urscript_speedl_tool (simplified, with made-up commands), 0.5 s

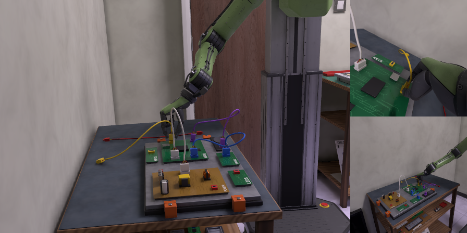R -37 426 1284, -7 98 -19, -99 -9 -10, 6, tips 16 31 124, 16 60 125, 7 45 62, -10 43 56. Base. Camera 1271, -1 27 96, 100 5 0

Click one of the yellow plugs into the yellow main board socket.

speedl(in_tool([-0.001, 0.000, 0.001, 0.00, -0.03, 0.00]), a=5)
rq_move(255)
set_thumb([0.000, 0.000, 0.000])
set_index([0.000, 0.000, 0.000])
set_middle([0.000, 0.000, 0.000])
set_ring([0.000, 0.000, 0.000])
set_base([0.000, 0.000, 0.000])
